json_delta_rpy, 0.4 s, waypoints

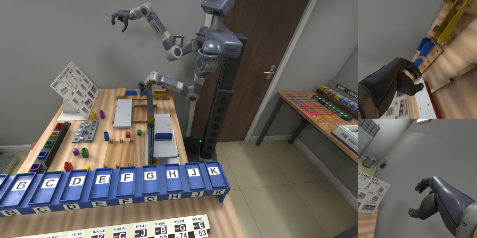R 673 -52 1352, 47 -24 -85, 85 -13 51, 56, tips 15 11 124, 23 82 125, 6 82 125, -10 40 66, -22 40 59. L 508 44 916, 45 8 -89, -25 97 -3, 18, tips 15 -30 125, 23 -63 125, 6 -63 125, -10 -40 66, -21 -39 59. Base. Camera 236 1217 1610, -3 -79 -61, -99 -5 10

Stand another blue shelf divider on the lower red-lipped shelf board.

{"right": {"position": {"x": 0.2, "y": -0.5, "z": 0.1}, "thumb": {"thumb_x": 0.6, "thumb_y": -0.2, "thumb_z": -0.3}, "index": {"index_x": 0.0, "index_y": 0.2, "index_z": 0.0}, "middle": {"middle_x": 0.0, "middle_y": -0.7, "middle_z": 0.0}, "ring": {"ring_x": 0.0, "ring_y": -0.1, "ring_z": 0.0}, "little": {"little_x": 0.1, "little_y": 0.0, "little_z": 0.1}}, "left": {"position": {"x": 108.8, "y": -122.9, "z": -16.9}, "rotation": {"roll": -0.3, "pitch": 7.9, "yaw": -2.7}, "thumb": {"thumb_x": 0.2, "thumb_y": 0.0, "thumb_z": 0.0}, "ring": {"ring_x": 0.0, "ring_y": 0.0, "ring_z": 0.1}, "little": {"little_x": 0.4, "little_y": 0.7, "little_z": -0.6}}}
